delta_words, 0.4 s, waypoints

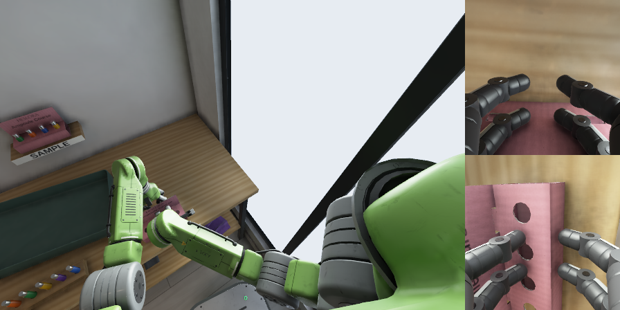R -235 772 277, -25 89 38, 49 45 -74, 29, tips 19 -23 146, 18 23 146, -18 23 146, -18 -23 147. L -301 764 333, 1 100 -2, 83 0 56, 24, tips 18 20 146, 18 -20 146, -18 -19 146, -18 20 147. Base. Camera 812, 0 79 61, 100 0 0

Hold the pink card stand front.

R left 2 down 1 away 4 tipaway 0 open 1t500500500i500500500m500500500r500501500 L right 1 down 1 near 1 tipaway 0 close 1i500500500m500499501r500500500 B500500500
